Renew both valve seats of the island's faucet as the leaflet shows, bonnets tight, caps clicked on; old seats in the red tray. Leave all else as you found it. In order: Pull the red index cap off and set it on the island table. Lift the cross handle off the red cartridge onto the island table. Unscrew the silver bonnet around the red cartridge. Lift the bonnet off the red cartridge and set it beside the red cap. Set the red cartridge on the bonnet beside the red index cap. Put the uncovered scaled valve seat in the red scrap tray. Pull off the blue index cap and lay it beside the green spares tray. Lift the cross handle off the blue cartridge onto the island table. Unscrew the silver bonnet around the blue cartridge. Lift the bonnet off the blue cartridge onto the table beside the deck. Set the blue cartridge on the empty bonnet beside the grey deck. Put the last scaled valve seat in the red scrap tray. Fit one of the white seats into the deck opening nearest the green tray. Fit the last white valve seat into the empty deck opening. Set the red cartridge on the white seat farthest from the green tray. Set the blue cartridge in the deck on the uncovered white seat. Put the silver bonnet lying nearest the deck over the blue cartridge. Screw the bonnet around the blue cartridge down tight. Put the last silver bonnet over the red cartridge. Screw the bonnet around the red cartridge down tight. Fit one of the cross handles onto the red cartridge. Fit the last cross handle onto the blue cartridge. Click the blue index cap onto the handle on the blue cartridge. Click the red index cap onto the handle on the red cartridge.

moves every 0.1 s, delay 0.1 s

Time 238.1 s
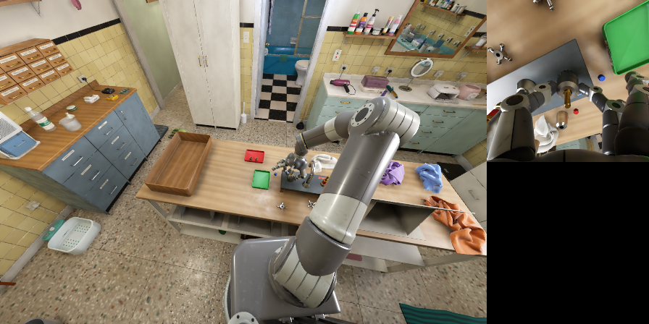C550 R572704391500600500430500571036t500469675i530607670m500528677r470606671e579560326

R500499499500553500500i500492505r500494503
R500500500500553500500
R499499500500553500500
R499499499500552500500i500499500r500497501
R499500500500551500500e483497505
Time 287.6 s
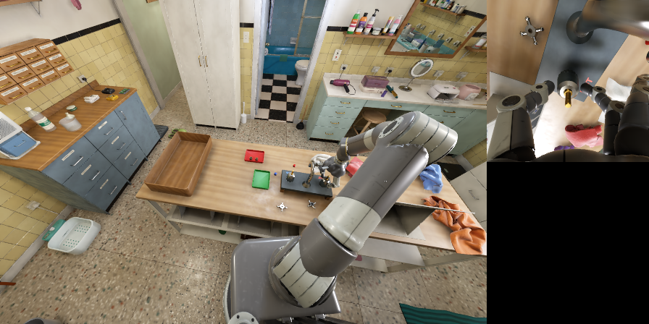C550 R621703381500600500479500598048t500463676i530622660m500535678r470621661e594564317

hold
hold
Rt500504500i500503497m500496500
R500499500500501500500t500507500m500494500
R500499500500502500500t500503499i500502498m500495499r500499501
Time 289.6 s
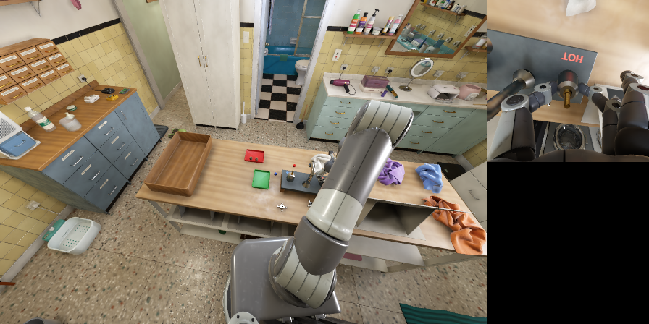C550 R621703381500600500599500485035t500470675i530601674m500528678r470600674e579562328

R500500500500526499500
R500500500500508499500
R500500500500501500500i500500499r500499500
hold
Rt500510497i500501499m500485495
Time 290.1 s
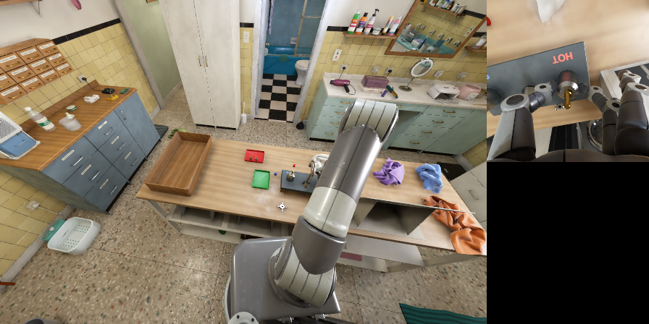C550 R621703381500600500588500453035t500470675i530599675m500528678r470599675e574563331

R500500500500499500500t500503499i500501500m500495499r500501500
Rt500499500i500500501m500501500
R500500500500497500500t500498500m500502500
R500500500500492500500t500497500m500503500
R500500500500476500500t500496500m500504500
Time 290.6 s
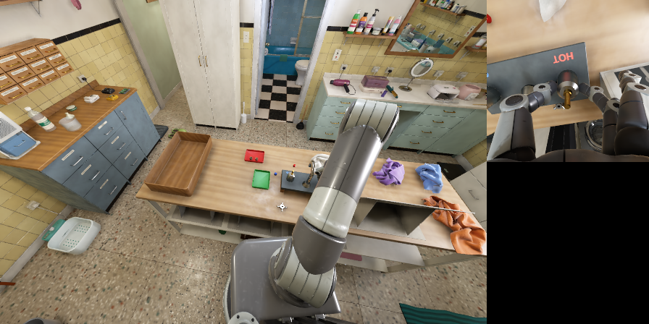C550 R621703381500600500590500457039t500468675i530600675m500530678r470600675e574563331

R500500499500460500500t500495500i500512493m500504500r500512492e517498488
R500500499500453500500i500513492r500514491
R500500500500452501500t500498500i500519486r500515490
R499500501500453501500r500515489
R500500500500453500500i500511491r500511491
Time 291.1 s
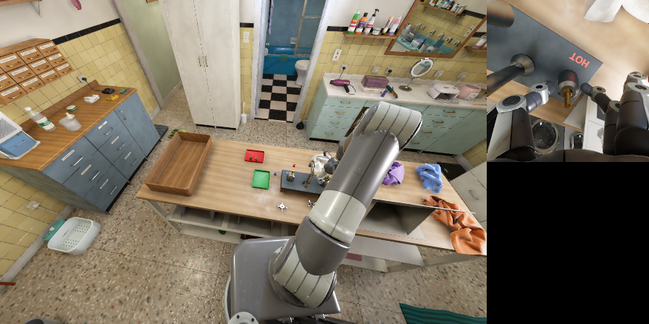C550 R621703381500600500594500535048t500463676i530613667m500534678r470614666e582562326

R500500499500452500500i500507494r500508493
R500500500500452500500
R500500500500453500500i500504497
R500500500500453500500
R500500500500453500500i500505496
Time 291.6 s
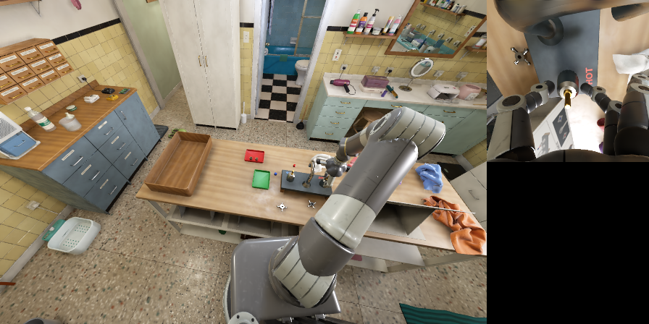C550 R621703381500600500528500596048t500463676i530617664m500535678r470624657e590563320

R500500500500456501500i500505496
R500500500499473500500i500505495
R501500500500492500500
Ri500504496
Ri500503497
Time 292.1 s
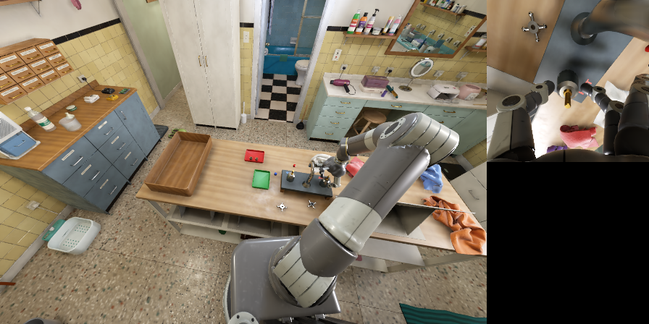C551 R621703381500600500476500597048t500463676i530620661m500535678r470624657e595564316

Rt500504500i500505496m500496500
Rt500510500m500495500
Rt500506500
R499500500500501500500t500504500m500495500
R499500500500502500500i500502498m500497499
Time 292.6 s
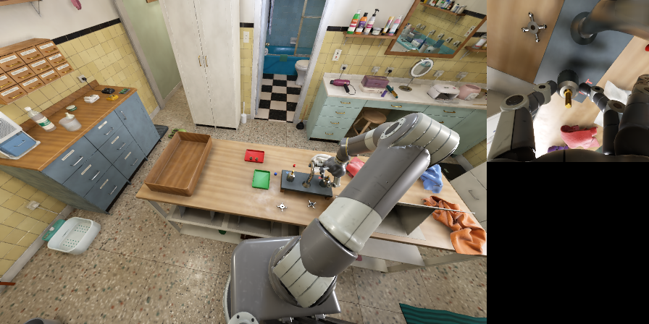C550 R621703381500600500477500597040t500468676i530623659m500531678r470624657e595564316

R500500500500505500500t500507498i500499501m500488497r500496504
R500500500500510500500t500513496i500495504m500481494r500493506
R500500500500527500500t500515496i500492507m500478493r500493506e495498504
R500499500500545500500t500515496i500491507m500478493r500492506
R499499500500553500500i500492506r500492506
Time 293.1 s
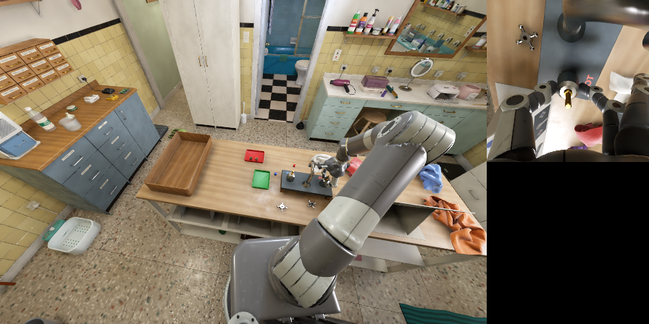C550 R621704381500600500509500600036t500470675i530617664m500529678r470618663e593564318

R499499500500553500500i500492506r500492506
R500499500500553500500i500493505r500492505
R500499500500552500500r500492505
R500499500500545500500i500499501r500492505
R500500500500537500500r500492505e490500507
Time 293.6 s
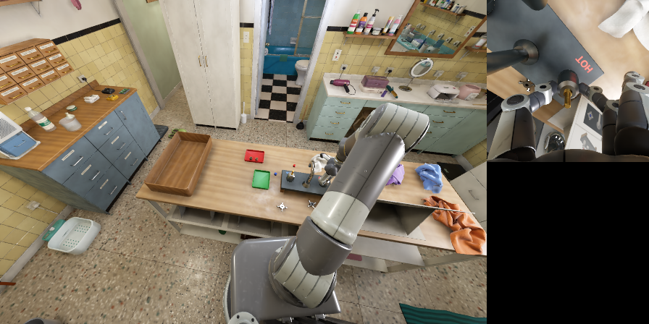C550 R621703381500600500589500545035t500470676i530607671m500528678r470606671e584562324

R500500500499527500500
R500500500499517500500
R500500500500509500500
hold
hold
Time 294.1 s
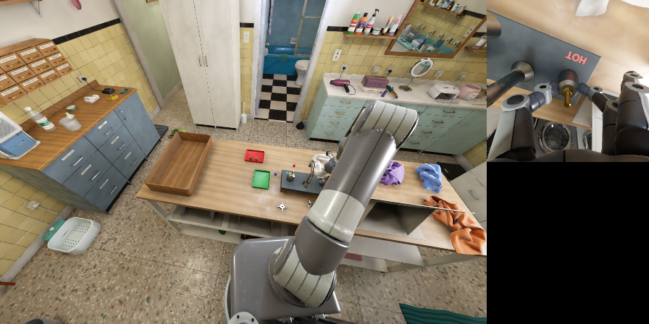C550 R621703381500600500599500510035t500470676i530606671m500528678r470599675e581562327

hold
R500501502500516500500t500518494m500474490r500500499
R500501502500530500500t500519494m500472490
R500500503500530499500t500519493r500499500
R500501502500524499500r500496501
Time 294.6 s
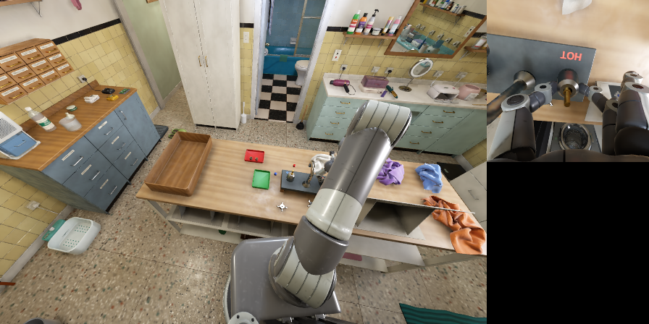C550 R621703381500600500598500482034t500470676i530606671m500528677r470599675e579562329

R500500501500514500500
R500500500500506500500
hold
hold
Rt500514496i500501499m500479493
Rt500505499m500492498
